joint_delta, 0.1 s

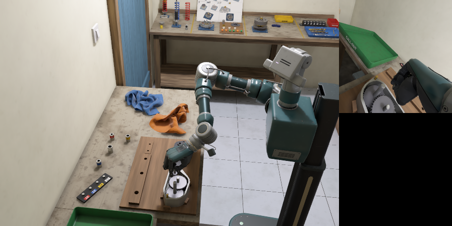R joints 101 7 -106 111 -145 61 -83, 474 226 136, 23 24 -94, 81 49 32, 0, tips 21 44 80, 18 46 123, 6 44 74, -10 40 66, -22 39 60. Torso joints 600. Base. Camera 273 1161 1128, 18 -79 -58, -98 -21 -1

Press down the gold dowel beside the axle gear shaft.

R477435498425495482490500t500500500i500500500m500499501r500500500l500500500 B500500500
